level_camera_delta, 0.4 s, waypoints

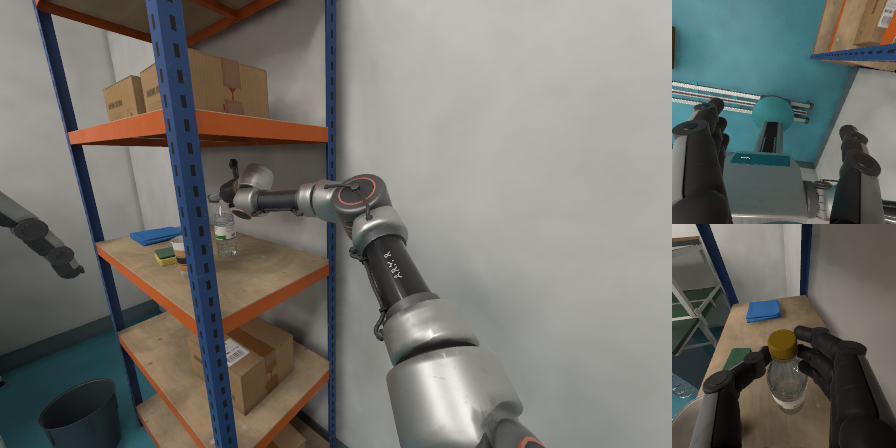R -370 139 842, -69 31 65, 69 0 73, 21, tips 0 -20 144, 23 20 146, 0 19 146, -23 23 146. L -327 113 193, 0 100 0, 52 0 86, 126, tips 0 76 145, 23 -74 147, 0 -74 147, -23 -74 147. Base. Camera 1292, 0 25 97, 100 0 0

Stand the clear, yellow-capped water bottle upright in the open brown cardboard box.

R561489444500500500485t500514495i500492497m500492497r500494498 L501499499500500500500 B500500500
